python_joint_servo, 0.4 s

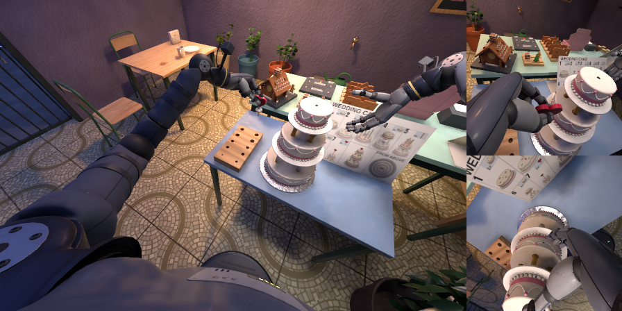R joints 99 43 -103 49 129 -81 102, 677 -287 375, 16 91 -37, -4 -37 -93, 96, tips 15 -20 119, 21 113 120, 4 114 121, -12 114 117, -28 112 97. L joints 60 25 -37 79 81 -67 33, 639 40 391, -24 -73 -64, -95 31 0, 0, tips 15 -37 125, 17 -55 126, 6 -44 65, -10 -42 58, -22 -42 52. Torso joints 725. Base. Head 13 52. Camera 124 17 709, 60 14 -78, 22 -97 0
right.servo_j([1.732, 0.742, -1.790, 0.850, 2.258, -1.413, 1.777])
right.gripper.move(0.096)
right.move_thumb(0.015, -0.020, 0.119)
right.move_index(0.021, 0.113, 0.120)
right.move_middle(0.004, 0.114, 0.121)
right.move_ring(-0.012, 0.114, 0.117)
right.move_little(-0.028, 0.112, 0.097)
left.servo_j([1.053, 0.437, -0.642, 1.385, 1.419, -1.168, 0.569])
left.gripper.move(0.000)
left.move_thumb(0.015, -0.037, 0.125)
left.move_index(0.017, -0.055, 0.126)
left.move_middle(0.006, -0.044, 0.065)
left.move_ring(-0.010, -0.042, 0.058)
left.move_little(-0.022, -0.042, 0.052)
torso.move(0.725)
base.move(0.000, 0.000, 0.000)
head.move(0.227, 0.902)

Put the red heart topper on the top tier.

right.move_index(0.021, 0.114, 0.120)
right.move_middle(0.004, 0.115, 0.121)
right.move_ring(-0.012, 0.114, 0.118)
left.servo_j([1.212, 0.277, -0.699, 1.315, 1.328, -1.187, 0.725])
left.move_thumb(0.017, -0.045, 0.123)
left.move_index(0.017, -0.047, 0.124)
left.move_middle(0.006, -0.045, 0.065)
left.move_ring(-0.010, -0.041, 0.059)
left.move_little(-0.021, -0.041, 0.053)
base.move(0.000, 0.000, -0.001)
